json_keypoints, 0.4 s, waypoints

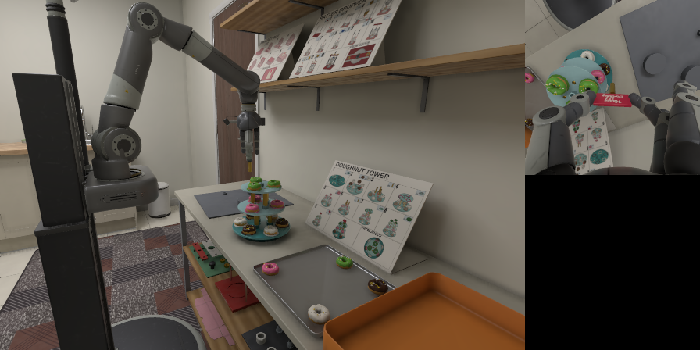R 543 25 1055, 1 1 -100, 46 89 1, 55, tips 0 -40 176, 30 108 170, 0 38 178, -30 99 175. Base. Camera 52 -991 1246, 46 85 -24, 88 -48 0
{"arm": {"points": [541.4, 24.1, 1174.5, 525.7, -8.2, 1054.0, 560.5, 58.3, 1055.1], "thumb": [0.0, -40.3, 175.8], "index": [30.3, 108.0, 170.3], "middle": [0.0, 38.0, 177.9], "ring": [-30.3, 99.4, 174.9]}, "base": [0.0, 0.0, 0.000]}

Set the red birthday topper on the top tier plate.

{"arm": {"points": [534.9, -80.3, 1193.1, 520.4, -105.3, 1072.8, 552.5, -54.4, 1073.4], "thumb": [0.0, -33.2, 174.7], "index": [30.3, 108.3, 170.4], "middle": [0.0, 26.8, 175.9], "ring": [-30.3, 99.2, 175.0]}}
